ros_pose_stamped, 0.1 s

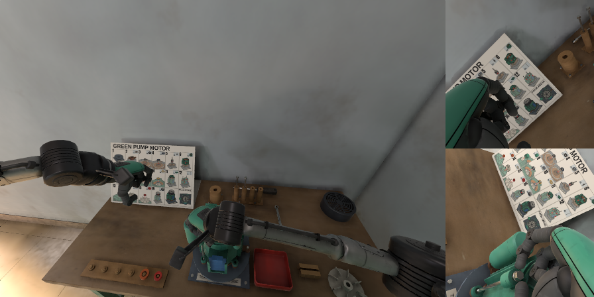R 335 98 210, 0 -1 -100, 71 70 -1, 4, tips 13 33 105, 24 60 107, 7 45 76, -10 41 69, -21 39 62. L 389 280 317, 1 -1 -100, -99 15 -1, 21, tips 17 -22 106, 17 -72 107, 7 -43 74, -10 -40 66, -21 -39 60. Base. Camera 98 10 692, 82 9 -57, 11 -99 0
right_pose: {position: {x: 0.3354, y: 0.0975, z: 0.2104}, orientation: {x: 0.384, y: 0.923, z: -0.005, w: 0.003}}
right_gripper: {position: 0.0043}
right_thumb: {thumb_x: 0.0129, thumb_y: 0.0333, thumb_z: 0.1051}
right_index: {index_x: 0.0239, index_y: 0.0605, index_z: 0.1071}
right_middle: {middle_x: 0.0068, middle_y: 0.0446, middle_z: 0.0764}
right_ring: {ring_x: -0.0097, ring_y: 0.0407, ring_z: 0.0685}
right_little: {little_x: -0.0214, little_y: 0.0393, little_z: 0.0621}
left_pose: {position: {x: 0.3886, y: 0.2805, z: 0.3167}, orientation: {x: -0.652, y: 0.758, z: -0.004, w: 0.000}}
left_gripper: {position: 0.0207}
left_thumb: {thumb_x: 0.0165, thumb_y: -0.0216, thumb_z: 0.1061}
left_index: {index_x: 0.0167, index_y: -0.0716, index_z: 0.1073}
left_middle: {middle_x: 0.0067, middle_y: -0.0431, middle_z: 0.0737}
left_ring: {ring_x: -0.0099, ring_y: -0.0403, ring_z: 0.0662}
left_little: {little_x: -0.0214, little_y: -0.0394, little_z: 0.0596}
base: {forward: 0.0000, left: 0.0000, turn_left: 0.000}

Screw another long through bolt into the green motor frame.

right_pose: {position: {x: 0.3350, y: 0.0980, z: 0.2103}, orientation: {x: 0.384, y: 0.923, z: -0.005, w: 0.003}}
right_gripper: {position: 0.0000}
right_thumb: {thumb_x: 0.0087, thumb_y: 0.0368, thumb_z: 0.1047}
right_index: {index_x: 0.0269, index_y: 0.0554, index_z: 0.1067}
right_middle: {middle_x: 0.0068, middle_y: 0.0446, middle_z: 0.0757}
right_ring: {ring_x: -0.0097, ring_y: 0.0407, ring_z: 0.0682}
right_little: {little_x: -0.0212, little_y: 0.0394, little_z: 0.0617}
left_pose: {position: {x: 0.3884, y: 0.2807, z: 0.3167}, orientation: {x: -0.652, y: 0.758, z: -0.004, w: 0.000}}
left_gripper: {position: 0.0213}
left_middle: {middle_x: 0.0067, middle_y: -0.0439, middle_z: 0.0732}
left_ring: {ring_x: -0.0099, ring_y: -0.0400, ring_z: 0.0655}
left_little: {little_x: -0.0209, little_y: -0.0395, little_z: 0.0590}
base: {forward: 0.0001, left: -0.0001, turn_left: 0.000}
